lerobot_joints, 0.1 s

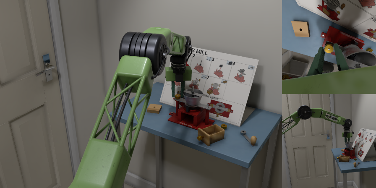R joints -3 54 57 0 69 159, 1088 60 102, -1 0 -100, 40 -91 -1, 29. Torso joints 580. Base. Camera -266 -352 832, 82 36 -45, 39 -92 -3
{"j1.pos": -3.3, "j2.pos": 54.1, "j3.pos": 57.2, "j4.pos": 0.2, "j5.pos": 69.1, "j6.pos": 159.3, "grip.pos": 28, "t1.pos": 580.4, "forward.pos": 0.0, "left.pos": 0.0, "turn_left.pos": 0.0}

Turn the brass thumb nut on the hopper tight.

{"j1.pos": -3.3, "j2.pos": 53.8, "j3.pos": 56.8, "j4.pos": 0.2, "j5.pos": 69.3, "j6.pos": 151.9, "grip.pos": 28, "t1.pos": 580.3, "forward.pos": 0.1, "left.pos": -0.1, "turn_left.pos": 0.0}
